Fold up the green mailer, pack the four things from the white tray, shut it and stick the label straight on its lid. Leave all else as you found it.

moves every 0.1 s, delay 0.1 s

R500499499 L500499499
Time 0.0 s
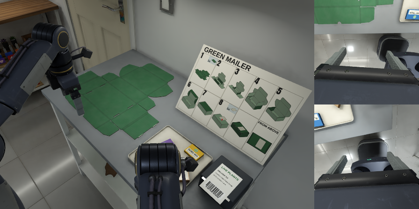C543 R499649305500600500561500421110e501595226 L432630387500600500561500420110e406596317

R500498499 L500497499
R500494499e500494500 L500493498e500494500
R500488498e500488500 L500488498e500487499
R500482498e500481500 L500482498e500481499
R500478499e500480500 L500478499e500480501
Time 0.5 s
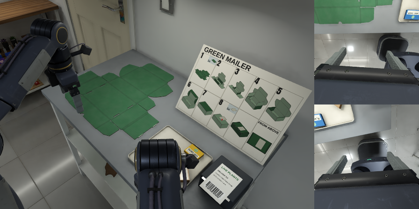C543 R499645305500600500561500420110e501590226 L432625387500600500561500420110e407592317

R499473499e500478501 L499472499e501479502
R499474499e500479501 L499473499e501479502
R500475499e500478500 L500474498e501479501
R500477499e500478500 L500477499e501478500
R500478498e500479500 L500478499e500479500
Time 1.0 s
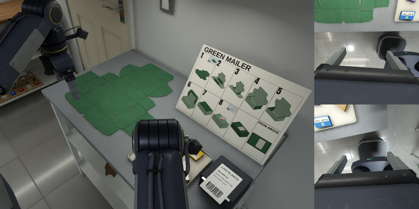C543 R499631305500600500561500420110e501579227 L432612387500600500561500420110e407580318

R500477498e500478500 L500477498e500479500
R500479498e500479500 L500479498e500479500
R500478499e500479500 L500478498e500479500
R500480499e500479500 L500479499e500479500
R500478499e500479500 L499477499e500479500
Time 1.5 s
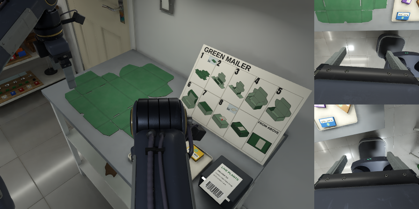C543 R499620305500600500561500420110e501567227 L432601387500600500561500421110e407569318

R499478498e500479500 L500477498e500479500
R499478498e500479500 L500478498e500479500
R500479498e500479500 L500479498e500479500
R500479499e500479500 L500478499e500478500
R500479499e500478500 L500478499e500478500
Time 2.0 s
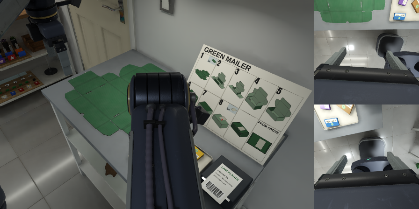C543 R499608305500600500561500420110e500556227 L432588387500600500561500420110e407557318

R500479499e500479500 L500479499e500478500
R500482499e501479500 L500482498e499478499
R500486498e501482500 L500485498e499481498
R500493498e500490500 L499492498e499490499
hold
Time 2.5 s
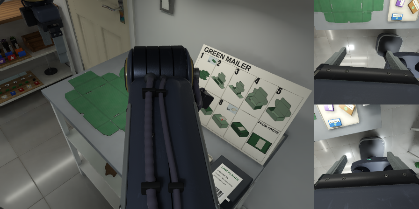C543 R499601305500600500561500420110e501546226 L432582387500600500561500420110e406548317

hold
hold
hold
hold
B501504500
B502511501
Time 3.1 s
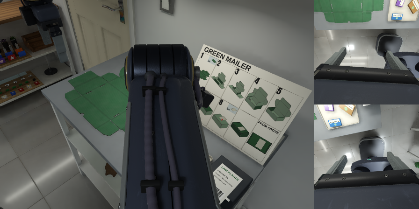C543 R499601305500600500561500420110e500547227 L432582387500600500561500420110e406548318

B503518502
B503525503
B505533503
L499499499 B506540504
B507546505
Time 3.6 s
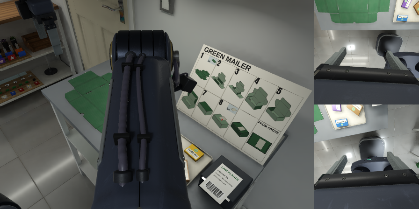C543 R491601319500600500561500421110e493547241 L423582400500600500561500421110e398548330

B507551505
B508556505
B509561506
B510564507
B510569507
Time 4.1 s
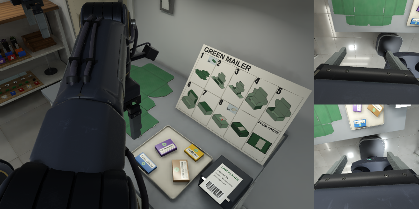C543 R473601350500600500563500423110e478547269 L402582430500600500563500423110e381548356

B510570507
B511573507
B511573508
B511575508
B510573507
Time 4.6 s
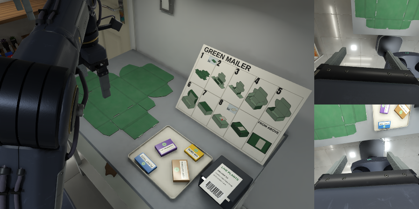C543 R450601385500600500565500424110e458547303 L378582463500600500565500424110e359548388

B511573507
B510570507
B510568507
B509564507
B509560506
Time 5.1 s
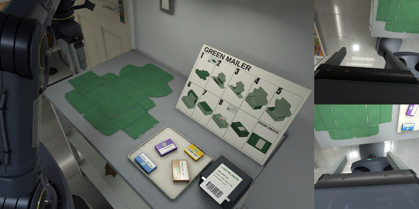C543 R431601414500600500567500426110e439547335 L356582490500600499567500426110e337548418

B509556506
B508549505
B506544505
B505537504
B505532503
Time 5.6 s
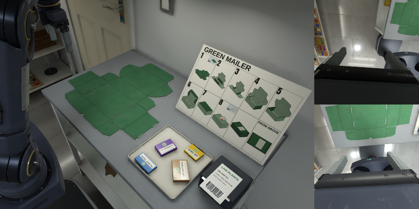C543 R415601436500600500568500427110e424546358 L339582511500600500568500427110e321548439

B504523502
B502517502
B501509501
hold
hold
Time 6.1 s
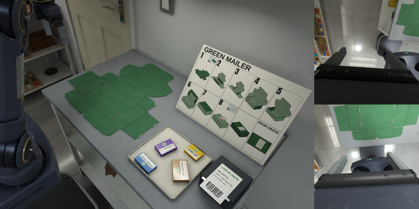C543 R410601443500600500569500428110e420546365 L334582517500600500569500427110e316548445

hold
hold
hold
hold
hold
R499521492500488500460 L517513491
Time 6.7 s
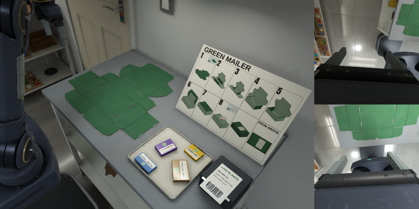C543 R410601443500600500569500427110e420547365 L334582517500600500569500427110e316548445

R498542486500475500460 L533528484501500499500
R499552483500470501460 L541534480
R498551483501469501460 L541533480501500499500
R498552484500469501473 L541534481501500499500
R498551484500469500500 L541533481
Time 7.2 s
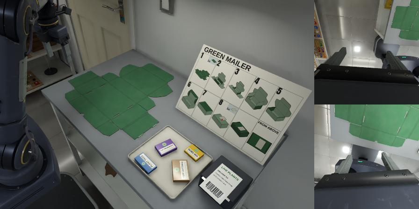C543 R409626435499600499596501471060e425547362 L354599508501600501569500428110e314546440

R498551484500470500500 L541533481501500499500
R498551484501470501500 L540533481
R498551483501470501500 L540533481501500498500
R498550484500471500500 L540533482
R498551484500470500500 L540533481
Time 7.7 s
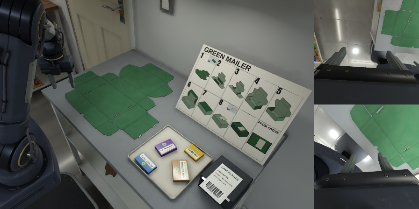C543 R408651428499600499598501520060e430551367 L373615500502600502569500428110e318547443

R498552484500470501500 L540533482501501499500
R498550484500470501500 L539532482
R498546485501472500500 L538532482501500499500
R498528490501483500500 L538532482501500498500
R499509495500494500500 L538532482
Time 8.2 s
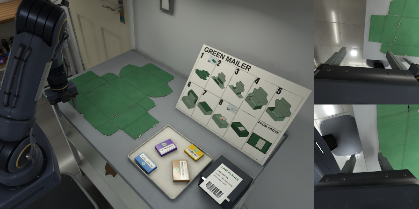C543 R407678421499600499573502568060e434559380 L396635489504600504569500427110e329549451

L538533482501500499500
L538533483501500499500
L537533484
L535532484501500499500
L535532484
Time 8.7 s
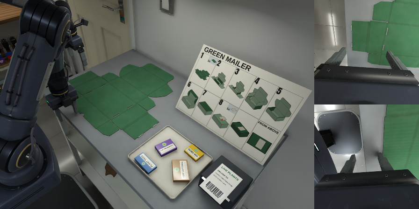C543 R407678420499600499573502569060e434559380 L415653481504600505569500427110e348555458

R500500499 L534532485501500498500
L532533487
L529533489
L522537494
L514538499
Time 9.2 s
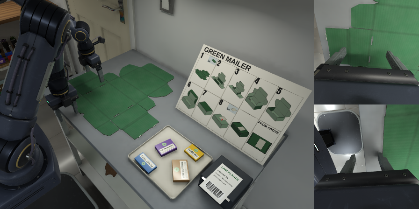C543 R407679420499600499573502569060e434559380 L431672474506600506569500427110e367565460

L506527501
L502513500
L500505499
L499505499
L499505500
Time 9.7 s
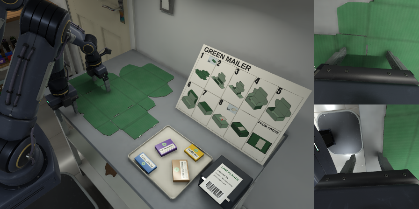C543 R407679420499600499573502569060e434559380 L433680475506600506569500427110e372569462

L499506500
hold
hold
R500502500 L499509500
R500504501 L499512500
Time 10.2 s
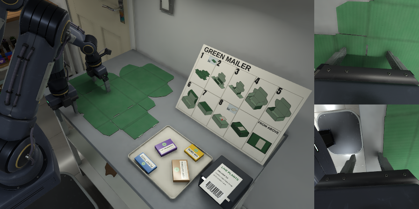C543 R407679420499600498573502569060e434559381 L433680475506600506569500427110e372569462

R499505501
R500505501
R503503503
R506501506
R507501507
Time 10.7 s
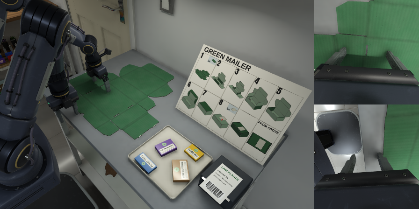C543 R407681422499600499573502569060e435560382 L433680475506600506569500427110e372570462

R505499504
R504493504501500499500
R505484505502500498500
R509474510505500496500
R512470514508500494500
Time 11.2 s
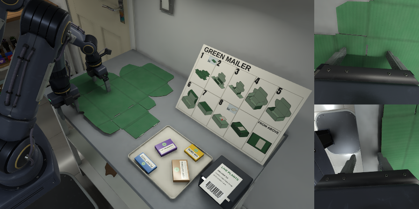C543 R409675423501600500573499569059e435558378 L434680475507600506569500428110e372570462

R509474511511500490500
R505484506513500487500
R517499505512500488500
R532512508511500490500
R533520507511500489500e484502515
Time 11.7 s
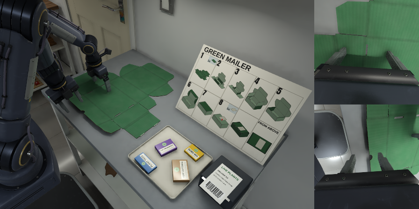C543 R421672427522595521570470565060e425552374 L434680475506600506569500428110e372570462

R522518504511500489500e474502520
R515509503508500492500e478500513
R515497504504500495500
R517485504501500499500
R519477505498500502500
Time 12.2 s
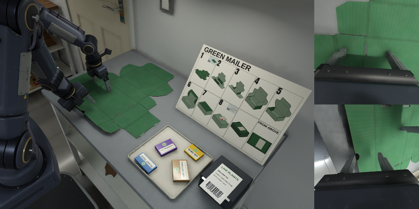C543 R428673429531591529566458562061e420551377 L434680475507600506569500428110e372570462

R524478510495500505500
R528484514492500508500
R530490517490500510500 L497512498500502501500
R528495518489500511500
R525502520490500511500
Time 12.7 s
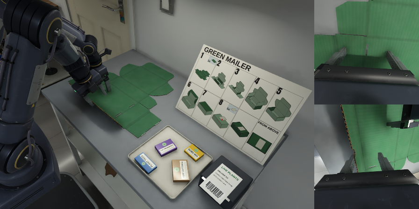C543 R443666436514598513572481567061e438555370 L434680475507600507570500428110e372569462

R523507521492499509500
R521513519495499506500
R518516516497500503500
R511512510
R502504502
